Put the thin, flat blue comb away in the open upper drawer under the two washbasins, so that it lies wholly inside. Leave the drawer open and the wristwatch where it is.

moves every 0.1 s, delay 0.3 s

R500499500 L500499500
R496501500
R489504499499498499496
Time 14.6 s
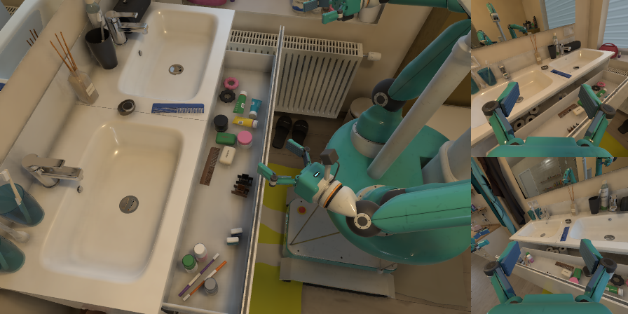C560 R558647452407507463467529590096e656622420 L525658342427507568567521571096e633623303

R479509498498497497500
R468513497497497495496
R461516496498497494500
R458519495500498494497
R456520494501500493500
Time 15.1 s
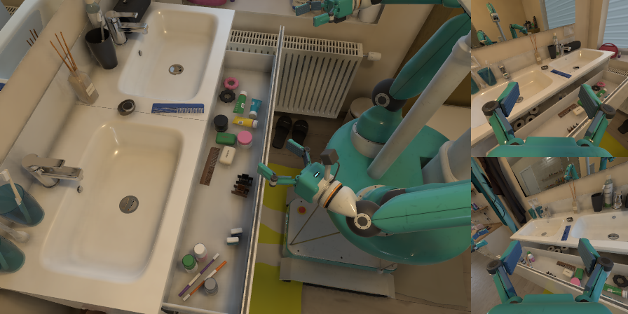C560 R549651451409510459465533587088e654622431 L525658342427507568567522571096e633623303

R456520492502501493497
R457520492503502493500
R458520491504502493497
R458521490505502493500
R458521489506503494497
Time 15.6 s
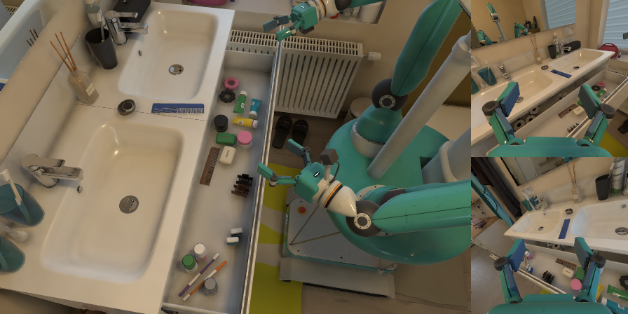C560 R525662447412522459468536588082e640622449 L525658342427507568567522571096e633623303

R458521488507504494500
R458520487507504494500
R459520486507505494497
R460521485508505495494
R460520484509505496500
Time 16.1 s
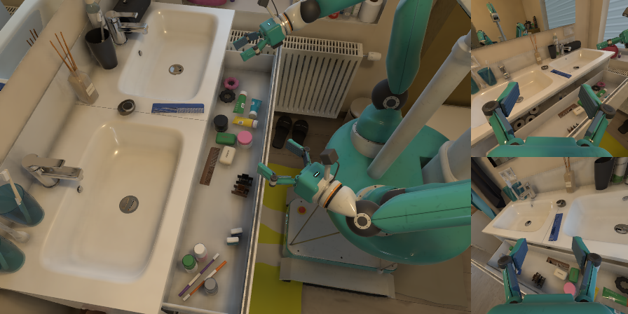C560 R502674440414538466476529593075e618624455 L525658342427507568567522571096e633623303

R460520484509506496497
R461520483509506496500
R461520481509507496500
R462519481509507497497
R465518482509507498496
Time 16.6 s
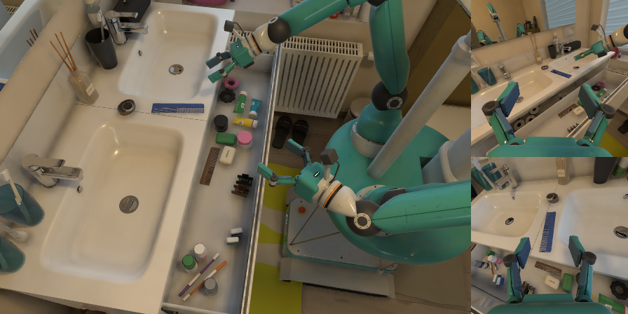C560 R480686431415550481487515598066e595629451 L525658342427507568567521571096e633623303

R472514485508506499500
R480508489506505499500
R489503494503503500500
R496500498
hold
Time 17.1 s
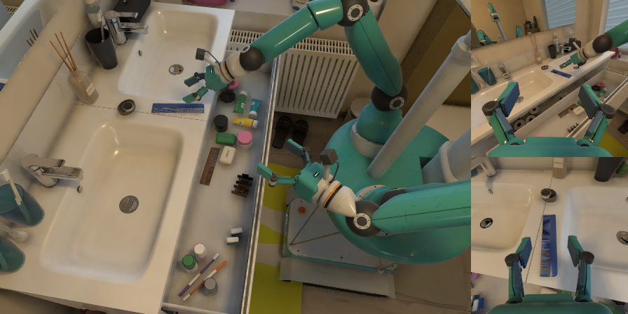C560 R464696422417555498499501600062e577636441 L525658342427507568567521571096e633623303

hold
hold
hold
hold
R500497500
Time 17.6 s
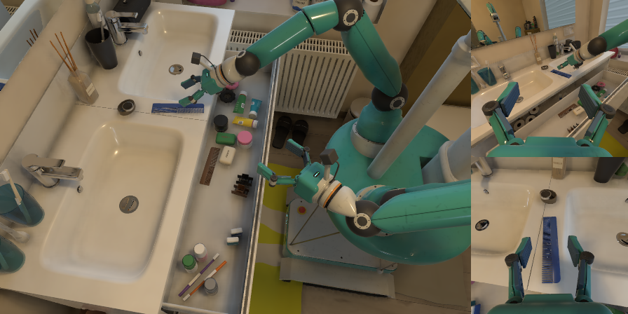C560 R463697421416555500500500600062e576637440 L525658342427507568567521571096e633623303

hold
hold
R500499500
R498503500
R495509500500500500497
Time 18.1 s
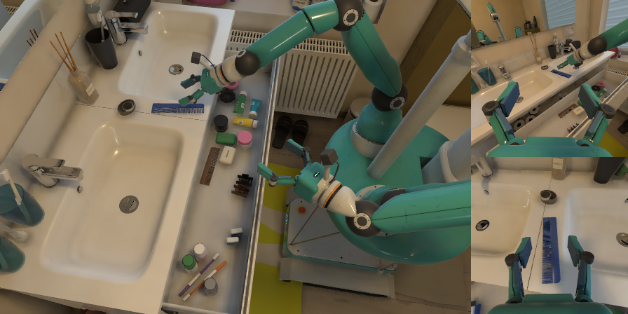C560 R463696421416555500500500600062e576637440 L525658342427507568567521571096e633623303

R490518500
R487524500
R487523500
R489520500
R493513500
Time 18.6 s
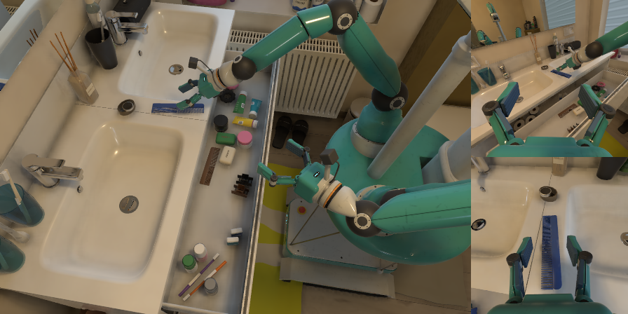C560 R459704421416555500500500600059e571641439 L525658342427507568567521571096e633623303

R497507500
hold
hold
hold
R500499500500500500460
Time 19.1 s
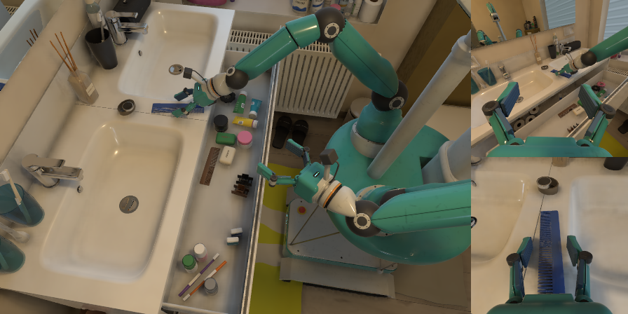C560 R455711421416555499500500600059e566646438 L525658342427507568567521571096e633623303

R500499500500500500460
R500498500500500500460
R501498500
R501498500500500500460
R500499500500500500461
